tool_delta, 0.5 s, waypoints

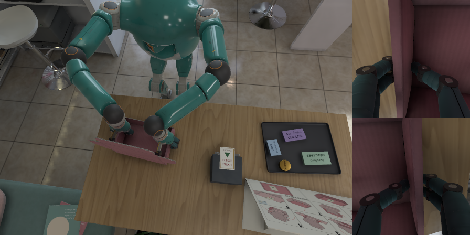R -294 858 270, -16 99 3, -95 -16 27, 6, tips 0 -10 144, 12 12 146, -12 13 146. L -79 863 212, 14 99 -3, -95 14 26, 6, tips 0 7 145, 12 -16 146, -12 -16 146. Base. Camera 891, -5 93 37, 100 5 0

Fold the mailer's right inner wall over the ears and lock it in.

R471444493500500491494t500501500i500497499m500496498 L453445509499498491494t500497499i500503499m500503499 B500500500
